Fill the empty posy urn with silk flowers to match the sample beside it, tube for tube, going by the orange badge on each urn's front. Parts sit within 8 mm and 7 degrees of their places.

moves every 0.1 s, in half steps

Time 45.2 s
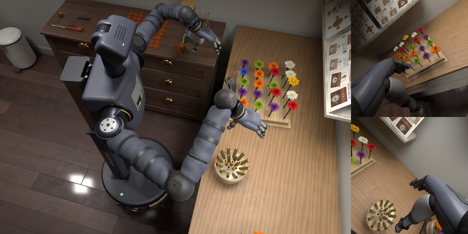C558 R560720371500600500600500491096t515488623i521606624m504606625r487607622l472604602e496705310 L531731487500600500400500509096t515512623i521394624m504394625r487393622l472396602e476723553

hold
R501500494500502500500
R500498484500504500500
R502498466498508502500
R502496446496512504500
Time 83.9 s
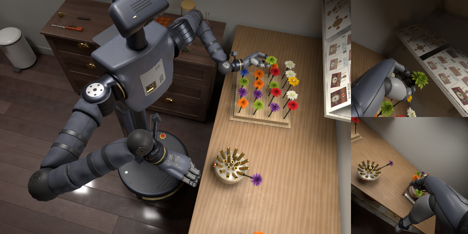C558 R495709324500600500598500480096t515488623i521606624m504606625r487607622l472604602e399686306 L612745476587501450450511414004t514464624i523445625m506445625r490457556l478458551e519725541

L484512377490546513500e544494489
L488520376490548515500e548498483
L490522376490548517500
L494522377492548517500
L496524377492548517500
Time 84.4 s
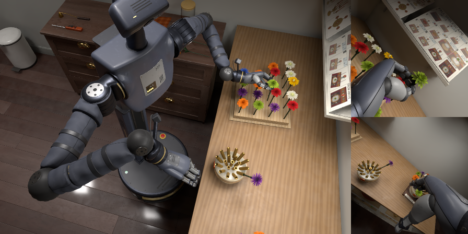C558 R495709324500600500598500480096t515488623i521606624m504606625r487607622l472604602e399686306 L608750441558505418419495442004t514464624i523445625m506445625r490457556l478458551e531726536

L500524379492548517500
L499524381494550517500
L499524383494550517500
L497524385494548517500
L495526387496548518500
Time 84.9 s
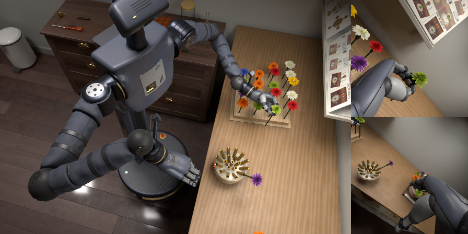C558 R495709324500600499598500480096t515488623i521606624m504606625r487607622l472604602e399686306 L606756409517504401404479483004t514464624i523445625m506445625r490457556l478458551e543733524

L491526388496548520500
L490524390496548520500
L488520392498548520500
L488518394499546522500
L490516394501546522500e565484407
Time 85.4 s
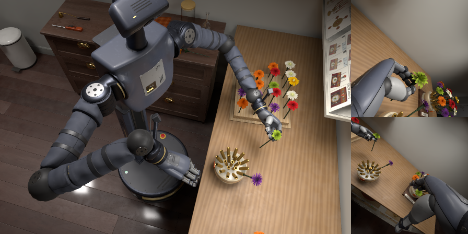C558 R495709324500600499598500480096t515488623i521606624m504606625r487607622l472604602e399686306 L601761379473499404411462525004t514464624i523445625m506445625r490457556l478458551e558735505

L490516394503546523500e554492395
L490516396507544523500e543496388
L487514404508540521500e531498385
L485514420506534517500e518498395
L482518442505526513500
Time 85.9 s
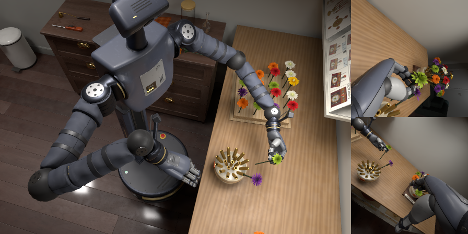C558 R495709324500600500598500480096t515488623i521606624m504606625r487607622l472604602e399686306 L596765355441495420434446552004t514464624i523445625m506445625r490457556l478458551e567735476

L484518464503518508500
L484518484504510504500
L488514497
hold
hold
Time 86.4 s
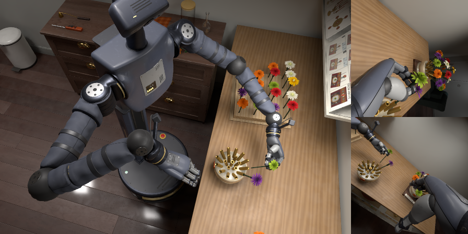C558 R495709324500600500598500480096t515488623i521606624m504606625r487607622l472604602e399686306 L593769352436495423439444555004t514464624i523445625m506445625r490457556l478458551e567736468

hold
hold
L500502500
L498506500502500502500
L494508501
L494508501502502502500
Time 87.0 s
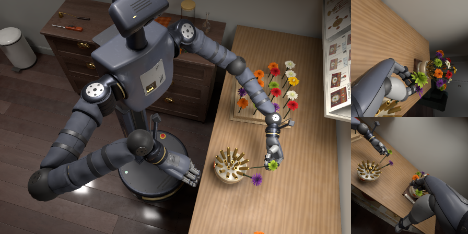C558 R495709324500600500598500480096t515488623i521606624m504606625r487607622l472604602e399686306 L592770352436495423439442555004t514464624i523445625m506445625r490457556l478458551e567737468

L494510501
L494510501
L492510503
L492508503
L494508503
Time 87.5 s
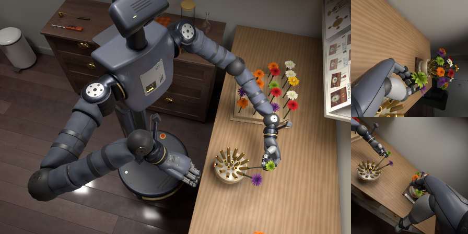C558 R495709324500600500598500480096t515488623i521606624m504606625r487607622l472604602e399686306 L590773353435495424440442555004t514464624i523445625m506445625r490457556l478458551e566738468

L494508503
L494510501
L494510503
L494508503
L494508503
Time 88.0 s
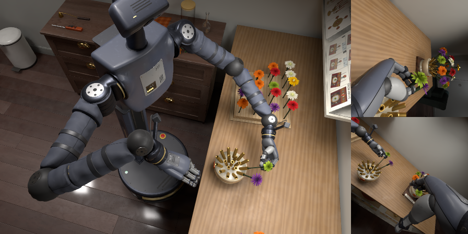C558 R495709324500600500598500480096t515488623i521606624m504606625r487607622l472604602e399686306 L589775354435495424440442555004t514464624i523445625m506445625r490457556l478458551e565739469

L494510503
L492510503
L492508503
L494508503t503491498m500505498
L494508503
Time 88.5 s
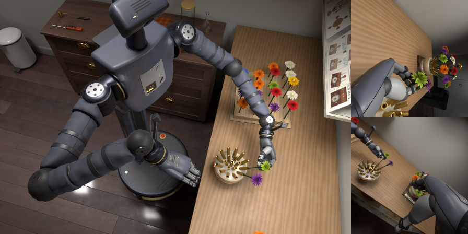C558 R495709324500600500598500480096t515488623i521606624m504606625r487607622l472604602e399686306 L587777354435495424440442555004t515464624i523445625m506445625r490457556l478458551e564741470

L494508503
L494506501
hold
hold
hold
Lt501496499i500502499m500502499
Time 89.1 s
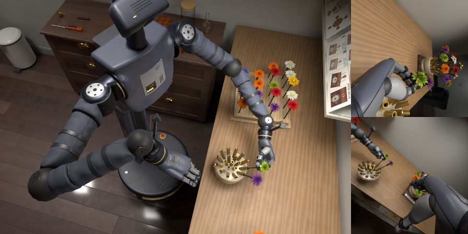C558 R495709324500600500598500480096t515488623i521606624m504606625r487607622l472604602e399686306 L586779355435495424440442555003t515464624i523445625m507445625r490457556l478458551e563742470

Lt500501500i500499500m500499500
Lt500502500i500498500m500498500
Lt500503500i500497500m500497500
Lt500504500i500496500m500496500
Lt500506500i500494500m500493500r500502502l500501502
